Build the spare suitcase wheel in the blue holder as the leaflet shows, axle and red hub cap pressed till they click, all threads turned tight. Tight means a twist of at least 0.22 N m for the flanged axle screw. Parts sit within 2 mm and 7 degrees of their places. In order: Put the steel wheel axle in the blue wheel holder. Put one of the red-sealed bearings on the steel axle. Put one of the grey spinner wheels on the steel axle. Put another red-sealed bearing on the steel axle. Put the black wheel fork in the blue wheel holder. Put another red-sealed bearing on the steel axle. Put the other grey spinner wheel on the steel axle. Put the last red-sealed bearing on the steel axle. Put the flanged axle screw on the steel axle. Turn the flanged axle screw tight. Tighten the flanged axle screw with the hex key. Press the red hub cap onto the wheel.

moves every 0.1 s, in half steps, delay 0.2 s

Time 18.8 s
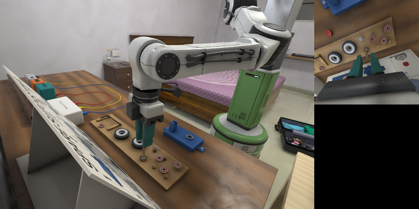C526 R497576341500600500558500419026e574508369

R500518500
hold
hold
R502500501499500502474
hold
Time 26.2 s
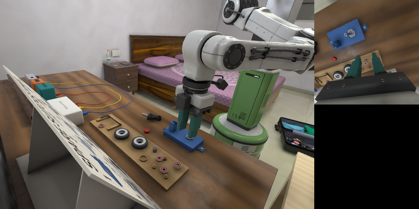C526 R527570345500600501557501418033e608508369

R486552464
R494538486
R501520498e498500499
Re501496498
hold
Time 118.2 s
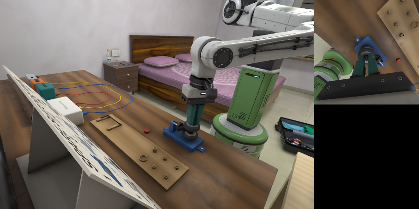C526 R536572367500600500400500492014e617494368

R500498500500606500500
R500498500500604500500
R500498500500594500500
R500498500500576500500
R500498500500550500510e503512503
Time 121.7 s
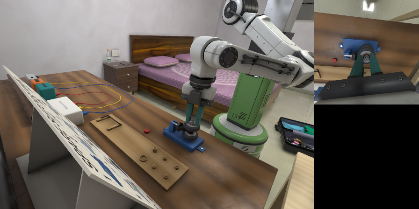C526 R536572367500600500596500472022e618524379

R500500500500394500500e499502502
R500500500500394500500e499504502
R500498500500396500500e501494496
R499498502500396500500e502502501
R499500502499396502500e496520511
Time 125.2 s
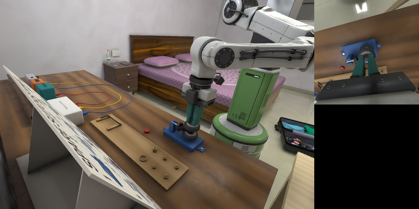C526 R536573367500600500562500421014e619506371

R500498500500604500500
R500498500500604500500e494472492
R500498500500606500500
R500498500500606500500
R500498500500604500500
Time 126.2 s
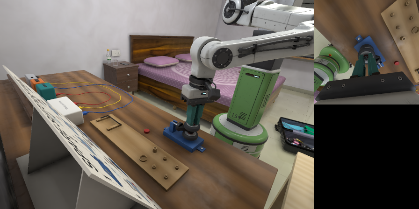C526 R536573367500600500404500473014e616494368

R500500500500606500500e500502500
R500498500500606500500e501512503
R500498500500604500500
R500498500500594500500
R500498500499576502500
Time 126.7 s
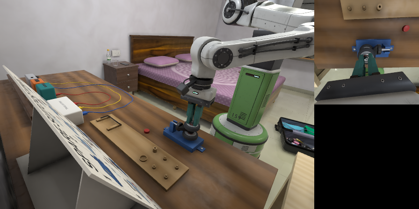C526 R536573367500600500430500571014e617495368

R500498500499550502510
R500498500500522500508
hold
hold
R500500500500500500500
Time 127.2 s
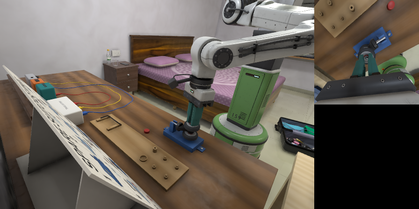C526 R536573367500600500463500593014e617493368

hold
R500500500500488500500e498498499
R500498500500464500500
R500498500500438500500
R499500502500414500500e503514503
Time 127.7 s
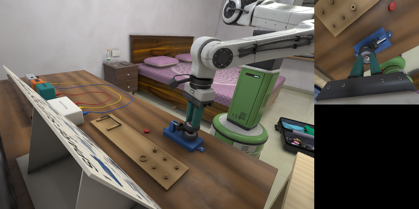C526 R536572367500600500452500588022e616493368

R499500502500400500500
R500500500500396500500
R500500500500394500500
R500500500498394499500e504520506
R500498500498396499500
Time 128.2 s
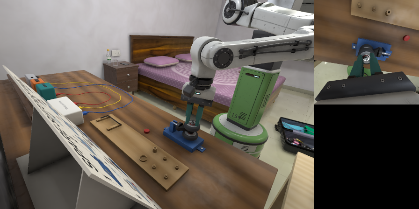C526 R536573367500600500404500527022e617497369

R500498500500396500500
R499500502500394500500e504526508
R500500500500394500500
R500500500500396500500
R502500501500396500500
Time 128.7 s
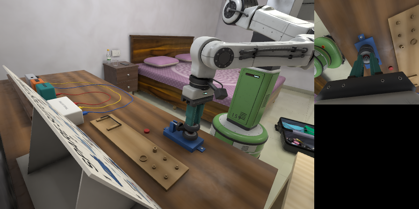C526 R536573367500600500424500435022e618504371

R502500501500396500500e501526511
R500498500500396500500
R498498499500394500500
R499500502500394500500
R500500500500396500500e498532514
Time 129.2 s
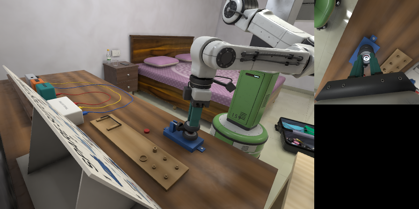C526 R536572367500600500520500402022e619514375

R500500500500396500500
R500500500500394500500
R500500500500394500500e495534517
R500500500500396500500e499510504
R502500501500396500500e501496498
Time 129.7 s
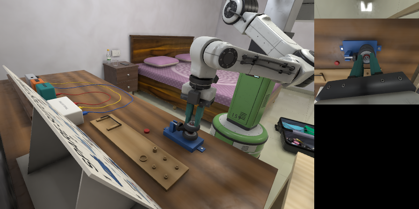C526 R536573367500600500593500462022e618524379

R502498501500396500500e501496498
R499498502500394500500e500500500
R500500500500394500500e499504502
R500500500500396500500e499504502
R500500500500396500500e499502502
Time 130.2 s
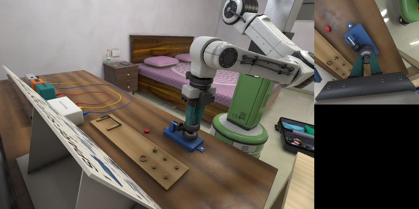C526 R536573367500600500588500547022e618523379

R500500500500396500500
R500498500499406502500e495528515
R500500500499424502500
R500498500500450500500
R499500502500478500500
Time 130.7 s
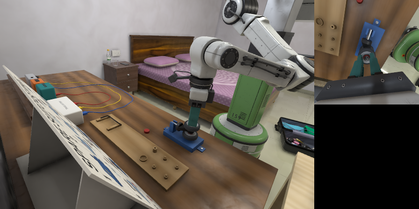C526 R536573367500600500517500599022e617527381

hold
R500500500500500500500
hold
R500498500500500500478
hold
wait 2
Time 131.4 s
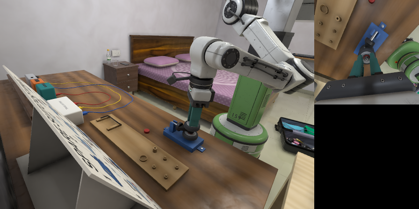C526 R536573367500600500500500600022e616530383

hold
hold
R500500500500514500500
R500500500500538500500e506480489
R500500500500564500500
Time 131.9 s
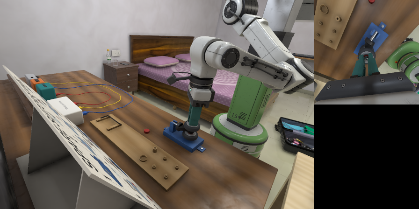C526 R536573367500600500502500600014e616530382

R500500500500590500500
R500500500500604500500e509458478
R500500500498608499500
R500500500498610499500
R500500500500610500500e504460482
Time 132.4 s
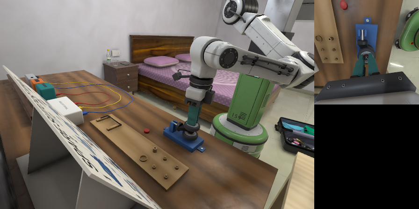C526 R536573367500600500561500579014e618522378

R500500500500610500500
R500500500500610500500
R500500500500610500500e499464485
R500500500500610500500
R500500500500610500500
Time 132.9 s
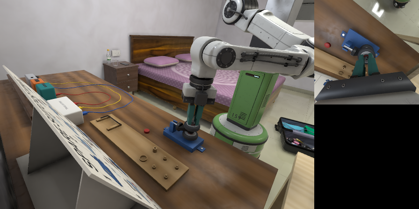C526 R536573367500600500599500489014e619513374

R500500500500610500500e495466488
R500500500498610499500
R500500500498610499500
R498500499500610500500e495470490
R498500499500610500500
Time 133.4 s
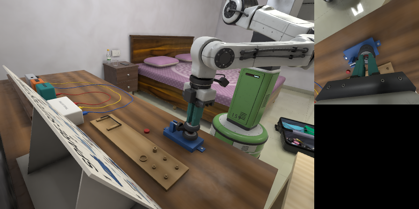C526 R536573367500600500533500406014e618502370

R500500500500610500500
R500500500500610500500
R500500500500610500500e494476494
R500500500500610500500
R500500500500610500500
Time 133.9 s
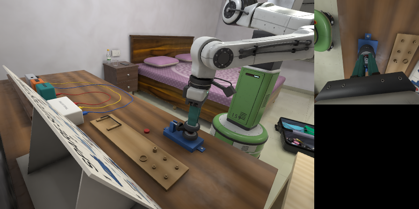C526 R536573367500600500445500416014e617497369

R500500500499610502500e503508503
R500500500499610502500
R500500500500608500500
R499500502500598500500e498500499
R499500502500580500500e505516504
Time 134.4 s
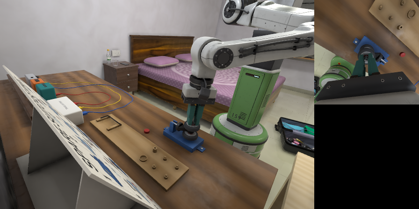C526 R536573367500600500400500503014e617494368

R500500500500554500510
R500500500500524500508
hold
hold
R500500500500486500500
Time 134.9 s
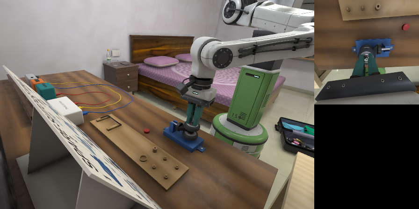C526 R536573367500600500420500560022e617495368

R500500500500464500500
R500498500500436500500
R500498500500410500500
R500500500500396500500
R500500500500392500500e502524507
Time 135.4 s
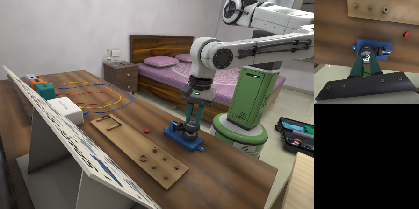C526 R536573367500600500407500537022e617497369

R500500500500390500500
R499500502500390500500
R500500500500392500500e501526509
R500498500500392500500
R500498500500390500500
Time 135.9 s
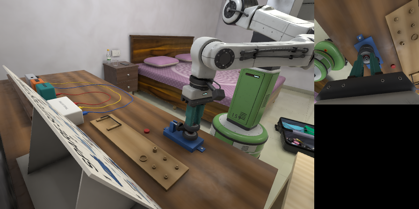C526 R536573367500600500418500442022e619505371

R500500500500390500500
R500500500500392500500e501528511
R499500502500392500500
R500500500501392498500
R500500500500390500500
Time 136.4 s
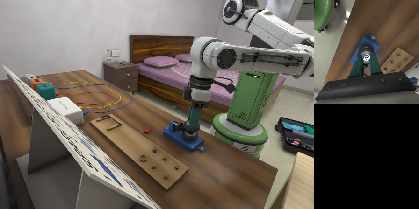C526 R536573367499600500505500400022e619513374

R500500500500390500500e495536517
R499500502500392500500
R500500500500392500500e493518508
R500500500500390500500e499510504
R502498501500402500500e500500500
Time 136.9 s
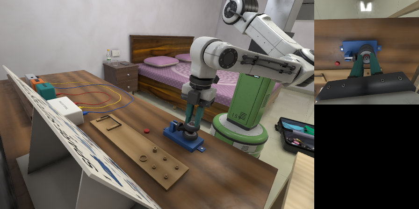C526 R536573367500600500592500461022e618524379

R499498502500422500500e501496498
R500498500500448500500
R500500500500476500500
hold
hold
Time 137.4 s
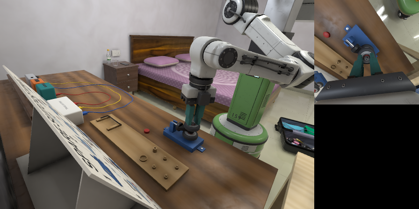C526 R536573367500600500596500528022e617524379

R497488501500502500492e501484492
R492476504500500500500e497470482
R469470513499496504500e481466475
R440470523496490507500e457480476
R419480531493486508500e435498481
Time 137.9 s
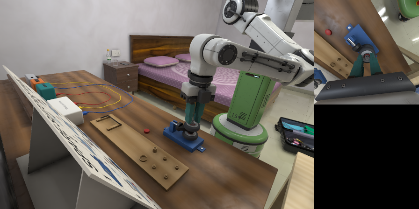C526 R536570367500600500595500531022e617521377

R407492535493484508500e422510488
R400498537495484509500e414514493
R400500537494484511500e413512497
R400500537493482510500e414510500
R400500537493482510500e411506503
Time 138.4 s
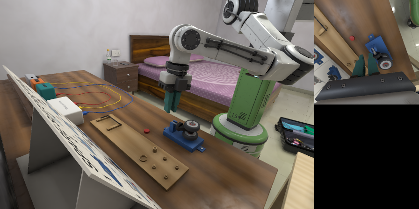C526 R514566375494600495590508542014e600520373

R400498537493484510500e412502507
R401500535493484510500e412502512
R401506535492482512500e414504519
R403514534492480512500e417506524
R404526530491480514500e424520534
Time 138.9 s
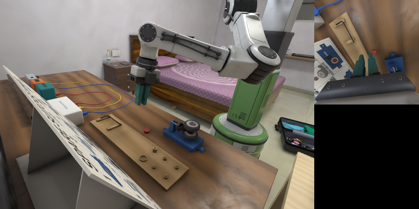C526 R484566386486598486580520557014e570522375

R412542526491480514500
R431558518494482513500
R453566508494488511500
R475554500498492508500
R490536497498496506500
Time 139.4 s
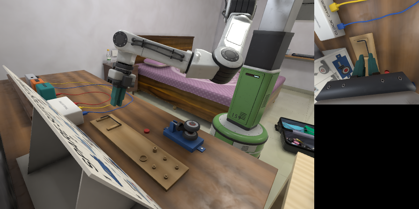C526 R464575393479595477567531567014e555526383

R499518496
hold
R500498500500500500500
R500498500
hold
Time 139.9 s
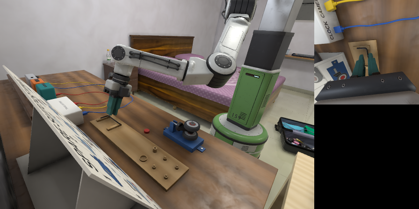C526 R460584393477594475563534569014e555531387

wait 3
R503510499500502500500
R503518499500504500500
R503522499e504502501
R501518498
R499510497
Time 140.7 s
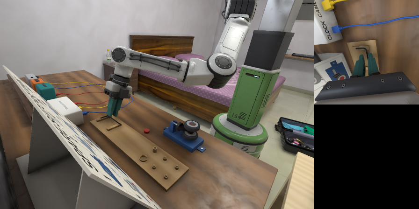C526 R460587392476594475565534568014e555531387

hold
R500500500
R500500500500500500486
hold
hold
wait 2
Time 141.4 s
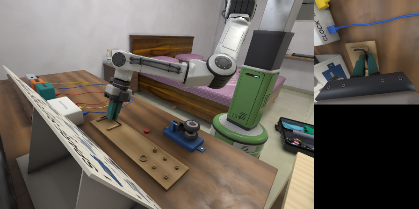C526 R460589392476594475565534568014e555532387

hold
hold
hold
R502486501
R502472501501502498500
R508454496500504494500
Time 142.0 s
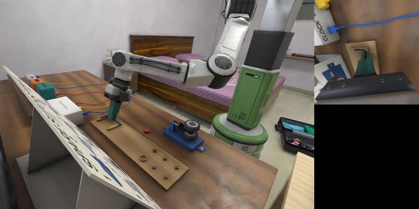C526 R460589392476594475565534568003e555532387

R516440495500508487500
R528428492502514480500e488450473
R537426489505520472500e486442470
R543430484504522468500e488444473
R547440484504522468500e493450477
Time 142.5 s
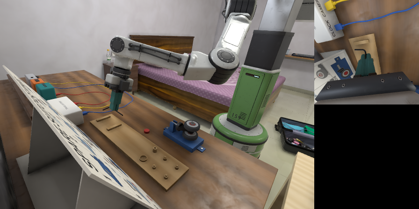C526 R464576391483596477571528564003e554525383

R548454482503520470500e495446477
R548466482503520470500e497440476
R550478482503520470500e498442479
R550484480503520470500e500446481
R553488479503520470500e501448484
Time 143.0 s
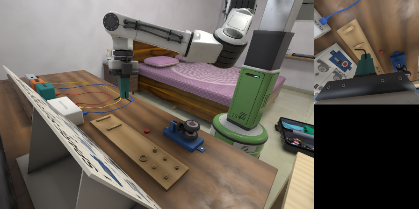C526 R476562386506598481587504549003e552510377

R555492478503520470500e502452486
R556494476503520470500e502454488
R556496476503522470500e501456490
R557496478503522470500e501456492
R558496477504520468500e497458495
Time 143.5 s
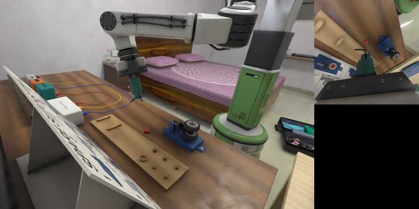C526 R492559380532593480592475529003e553494372

R556496476504520468500e497460497
R556494476503522470500e494460498
R556494476503522470500e496460499
R556494476503520470500e498462499
R556494476503520470500e494464500
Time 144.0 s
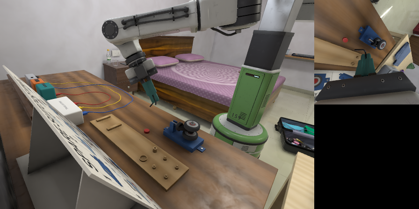C526 R507558373552581475585448509003e553483371

R556496476503522470500
R555496473503522470500
R555494473503520470500
R552492475502520469500
R550496476502520469500
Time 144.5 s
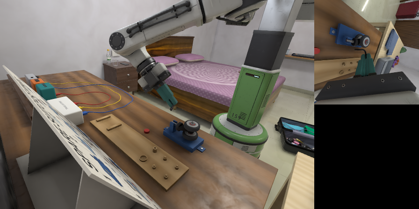C526 R522557367567565465567426492003e553478370

R540506479503522470500
R528516484503520472500
R515524492503518476500
R505524497502514482500e448490523
R500514500e458482520
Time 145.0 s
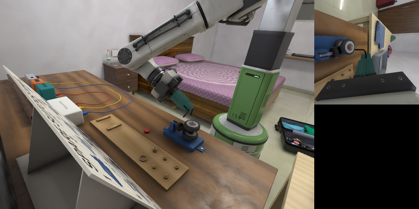C526 R532558361575548454544413480003e552479371

R498502499501502498500e483492507
hold
hold
hold
hold
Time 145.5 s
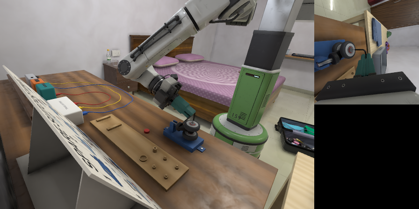C526 R533561361575542450535409476003e546478374

hold
R499504502
R499510502499500502500
R500510500
R500506500
R500504500
R500506500
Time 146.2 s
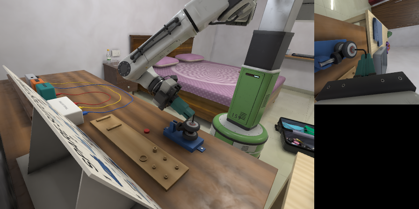C526 R533563361575543450536410477003e546479374

hold
hold
R499500502500510500500
R497500503500520500500
R495502503500524500500
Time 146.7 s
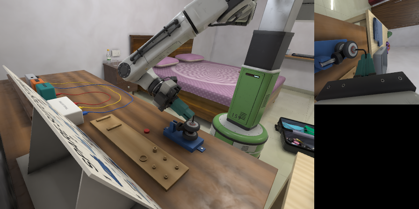C526 R533564361575543450536410476003e545480374

R495502503500524500500
R497502503499526502500
R497502503499526502500e492484504
R497502503500524500500
R496502505502524501500
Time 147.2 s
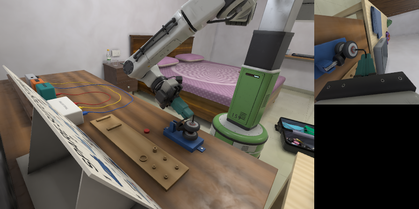C526 R532564362561542434529409469003e544476375

R496502505502526501500
R496502505500526500500
R498502506500524500500
R498502506502524501500
R498502506502526501500e497484503
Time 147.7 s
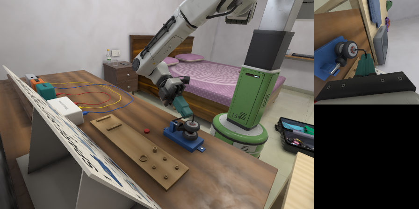C526 R531564363547542422522409464004e543474375

R498502506503526499500
R498502506
R499502504503506499500
hold
hold
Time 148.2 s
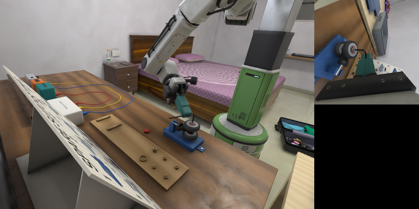C526 R530564364531543415516410460004e542471376

R502500501500490500500
R503500497500478500500
R503500497500474500500
R503500497500476500500
R503500497500484500500
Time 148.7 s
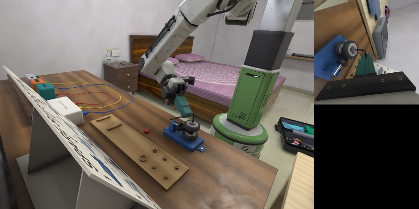C526 R530564363539542418520409462003e543472376

hold
hold
R500494500
R500488500499500502500e497484503
R500476500500496506500
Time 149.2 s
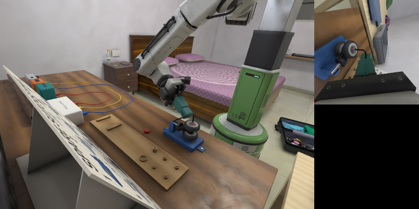C526 R531564363547542422523409464003e543474375

R499466502500490513500
R491466508502484520500
R479474512503480524500
R468488515502478526500
R463500518502478528500
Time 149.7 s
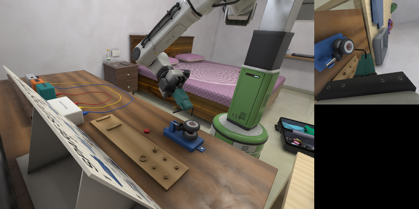C526 R529557364548549427536413466003e546468374

R460506519501478530500
R458506518501478530500
R458506520501478530500e497504501
R456504520501478530500
R456504520503478530500
